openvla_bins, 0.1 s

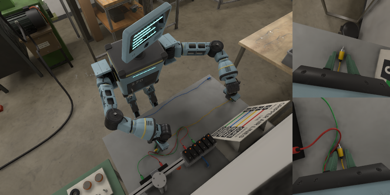R 73 349 1104, -19 71 67, -54 -65 54, 24. L 661 8 1273, 39 37 85, 55 65 -53, 32. Base. Camera 1119, -10 -58 -81

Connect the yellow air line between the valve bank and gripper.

128 128 128 128 128 128 55 128 128 129 128 128 128 73 128 128 128
